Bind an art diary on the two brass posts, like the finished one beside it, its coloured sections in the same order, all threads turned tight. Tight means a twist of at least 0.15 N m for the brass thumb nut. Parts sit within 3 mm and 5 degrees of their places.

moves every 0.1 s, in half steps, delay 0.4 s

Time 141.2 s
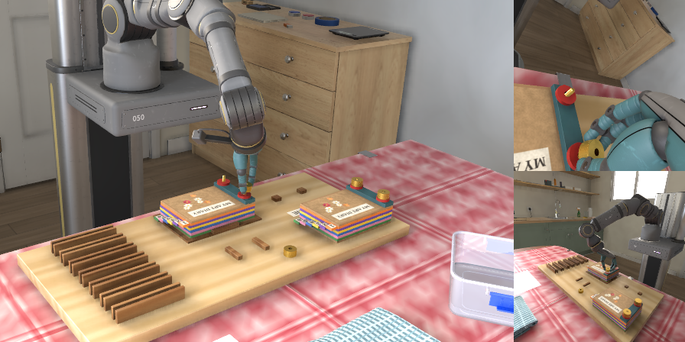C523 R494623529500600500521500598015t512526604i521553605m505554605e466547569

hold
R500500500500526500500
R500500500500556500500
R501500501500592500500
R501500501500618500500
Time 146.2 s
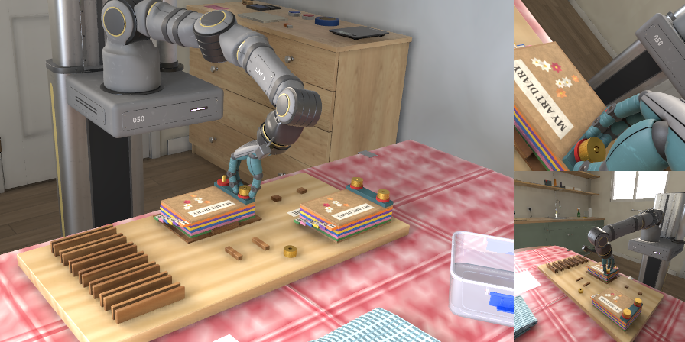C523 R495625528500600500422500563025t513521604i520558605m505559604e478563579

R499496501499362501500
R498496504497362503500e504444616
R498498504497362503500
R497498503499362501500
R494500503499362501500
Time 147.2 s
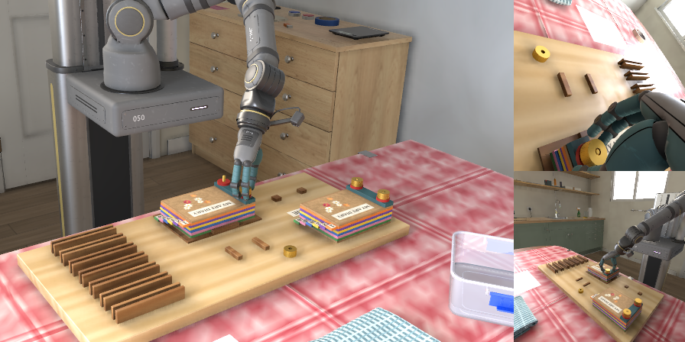C523 R495626529500600502473502404031t513518604i520561605m505562605e487539620

R504490496499408496500t493501500
R506492497500408497500t491500500m502500500
R503496500501410499500t488501500m503499500
R494498497501412499500t487500500
R492498491500412497500t486499500
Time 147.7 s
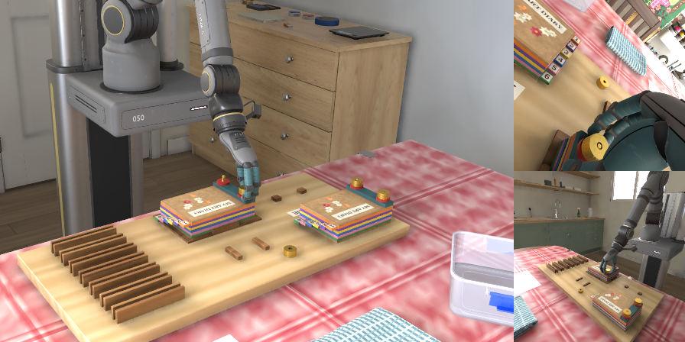C523 R494627530499600501547501412032t524517604i520562605m503561605e461515591

R491496487500402497500t485497500e290644400
R488492478499390496500t483494500e315688418
R491492481500378494500t486495499e379698440
R495492488502370496500t499498500e461672457
R496496496500364497500t506500501e531630466
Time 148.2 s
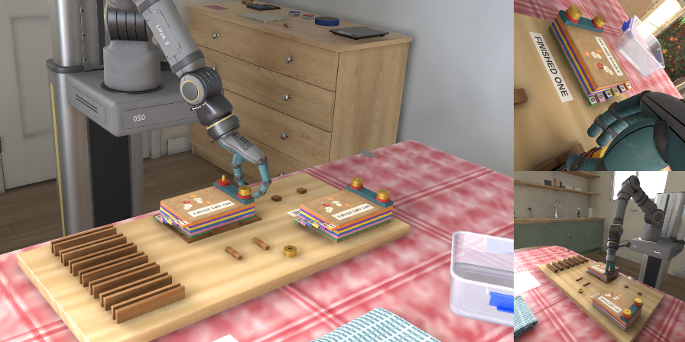C523 R496626532498600501591502459026t521522604i520561605m506561605e429519569

R499500499501362499500t508501501
R499502501501362499500
R501502501503362500500
R501500501500362500500
R504498502500362500500
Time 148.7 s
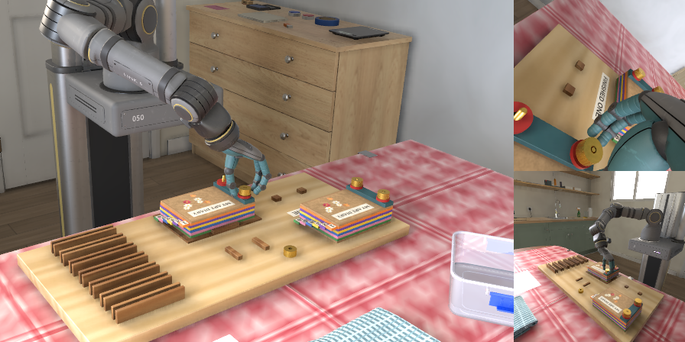C523 R494625528500600499589501546032t509517604i520561605m506561605e408554556

R504498502499362501500
R504498502499362501500
R504496502497362503500
R504496502497362503500
R503496500497392503500
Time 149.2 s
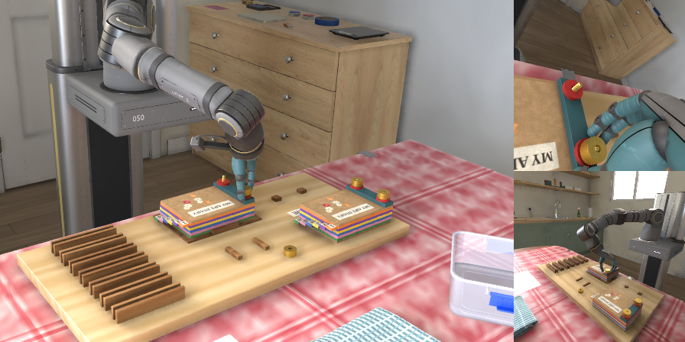C523 R494626528502600500510500600031t512517605i520561605m506561605e435563553

R503496500499436501500
Re506502503
hold
hold
hold
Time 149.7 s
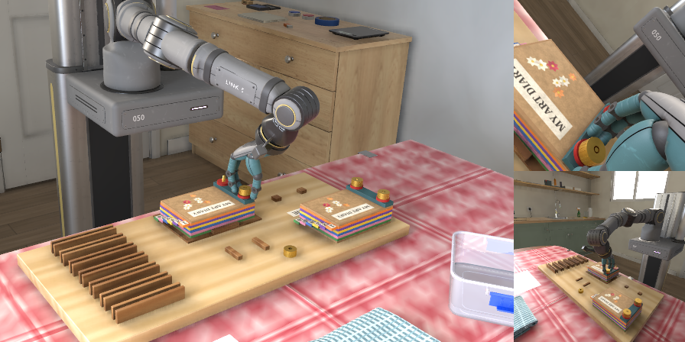C523 R494625528501600500427500568031t512517605i520561605m506561605e455563560

R497496500t500505500i500496500m500496500
Rt500510500i500490500m500490500
R497494500t501504500i500498500m499499500
Rt501508498i499496499m499496499
Rt501511496i499495498m499495497
Rt501510497m500494498
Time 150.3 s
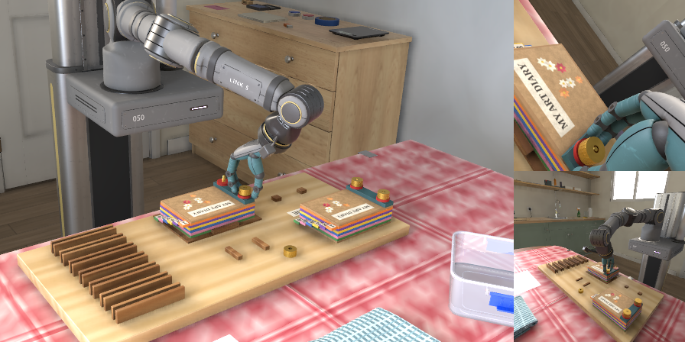C523 R495625528501600500423500564030t512518605i520560605m506560605e456562560

hold
Ri499495499
Rt501509498
hold
Rt501510498
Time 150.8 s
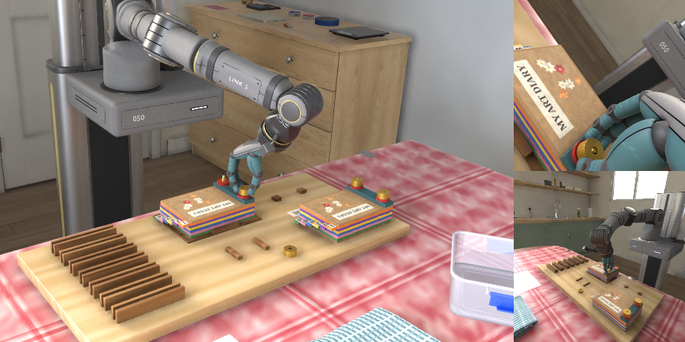C523 R494625529501600500423500564016t513525604i520554605m505554605e455562560

R499498501t501510497m500496499
Ri499495499
Rm500495499
Rt501511497
Ri500494499
Ri500494498
Rt501512496
hold
R499498499500514500500t502513496m500495498
R499498499500540500500
R497498500500574500500e483520491
R497498500500604500500
R497498500500626500500
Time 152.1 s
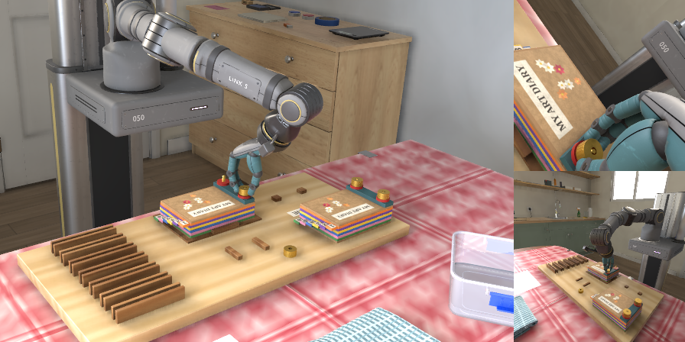C523 R494625529501600500423500564016t513525604i520554605m505554605e455561560

R497498500501636501500
R497498500503640500500e363494469
R497498500501642499500
R499498501501642499500
R499498501501642499500
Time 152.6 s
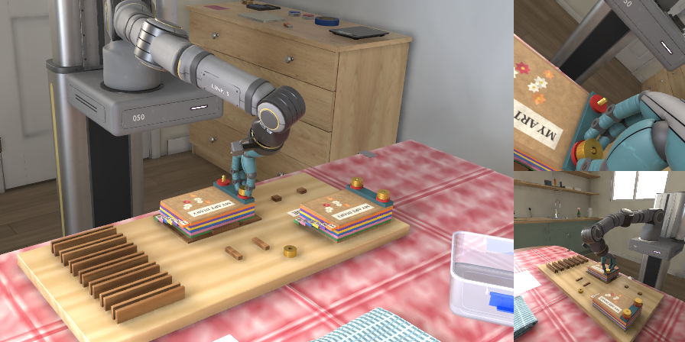C523 R494625529500600499466501594016t512526604i521554605m506554605e449564557

R499498501501642499500e360458520
R499498501500642497500
R500498503500640497500
R501500504500638497500
R500500506501628499500
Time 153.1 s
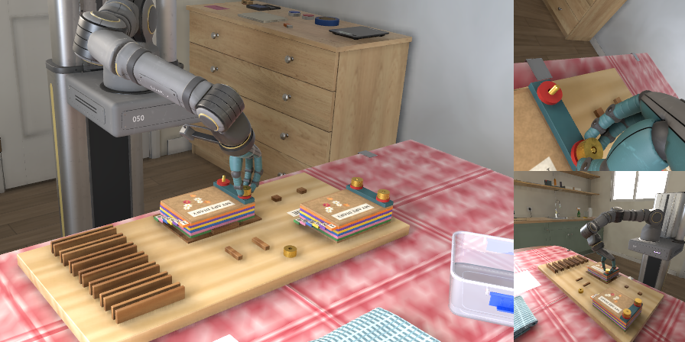C523 R494625529499600499563501578016t512526604i521554605m506554605e420560553

R500502506503610497500
R500502506503594497500
R500500503500586497500t504512497
R500498500499584499500e688416607
R499498496497586500500t506512497
